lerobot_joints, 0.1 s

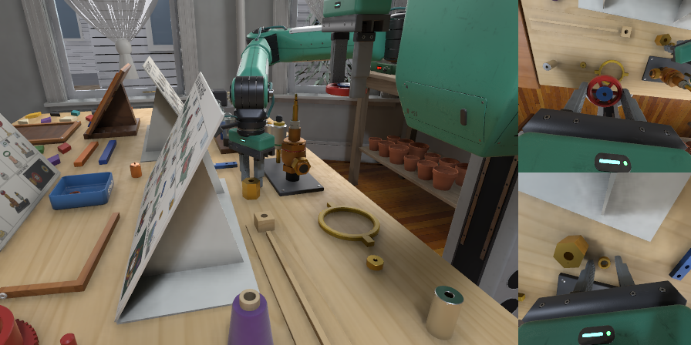R joints 84 37 -101 112 -98 78 -135, 483 -130 15, -1 0 -100, 52 -85 0, 36. L joints 114 39 -91 126 115 -91 87, 382 118 271, -1 0 -100, 0 -100 0, 59. Torso joints 527. Base. Camera 607 578 344, -18 -90 -40, -98 20 0
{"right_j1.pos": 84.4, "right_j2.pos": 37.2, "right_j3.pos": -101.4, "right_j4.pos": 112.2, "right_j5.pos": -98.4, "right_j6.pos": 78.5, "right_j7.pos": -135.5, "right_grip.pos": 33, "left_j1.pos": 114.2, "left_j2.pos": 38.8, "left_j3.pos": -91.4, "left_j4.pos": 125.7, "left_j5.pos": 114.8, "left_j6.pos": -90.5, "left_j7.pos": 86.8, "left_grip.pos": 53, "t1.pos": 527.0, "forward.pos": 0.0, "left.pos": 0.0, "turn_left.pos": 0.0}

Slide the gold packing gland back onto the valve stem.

{"right_j1.pos": 84.4, "right_j2.pos": 37.3, "right_j3.pos": -101.4, "right_j4.pos": 112.2, "right_j5.pos": -98.5, "right_j6.pos": 78.4, "right_j7.pos": -135.4, "right_grip.pos": 0, "left_j1.pos": 114.2, "left_j2.pos": 38.8, "left_j3.pos": -91.4, "left_j4.pos": 125.7, "left_j5.pos": 114.8, "left_j6.pos": -90.5, "left_j7.pos": 86.8, "left_grip.pos": 44, "t1.pos": 527.0, "forward.pos": 0.0, "left.pos": 0.1, "turn_left.pos": 0.0}
